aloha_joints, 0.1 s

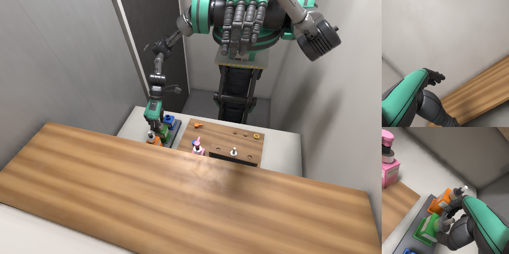R joints 8 49 -11 111 35 -68 27, 480 -319 138, 0 0 -100, 100 -3 0, 32, tips 15 24 124, 23 71 125, 6 70 125, -9 40 66, -21 39 59. L joints 96 8 -48 83 25 -96 46, 582 2 624, 49 0 -87, -87 0 -49, 96, tips 15 12 123, 21 -106 124, 4 -106 125, -13 -107 122, -28 -104 102. Torso joints 354. Base. Camera 980 46 855, -57 -23 -78, -28 96 -8
[1.676, 0.147, -0.834, 1.454, 0.445, -1.684, 0.798, 1.00, 0.015, 0.012, 0.123, 0.021, -0.106, 0.124, 0.004, -0.106, 0.125, -0.013, -0.107, 0.122, -0.028, -0.104, 0.102, 0.136, 0.862, -0.192, 1.944, 0.605, -1.190, 0.468, 0.33, 0.015, 0.024, 0.124, 0.023, 0.071, 0.125, 0.006, 0.070, 0.125, -0.009, 0.040, 0.066, -0.021, 0.039, 0.059, 0.354, 0.000, 0.000, 0.000]

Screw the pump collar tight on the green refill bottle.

[1.677, 0.147, -0.834, 1.453, 0.445, -1.684, 0.798, 1.00, 0.015, 0.012, 0.123, 0.021, -0.106, 0.124, 0.004, -0.106, 0.125, -0.013, -0.107, 0.122, -0.028, -0.104, 0.102, 0.137, 0.862, -0.191, 1.941, 0.606, -1.189, 0.467, 0.15, 0.016, 0.037, 0.121, 0.023, 0.065, 0.124, 0.006, 0.065, 0.123, -0.009, 0.040, 0.063, -0.021, 0.039, 0.056, 0.354, 0.000, 0.000, 0.000]
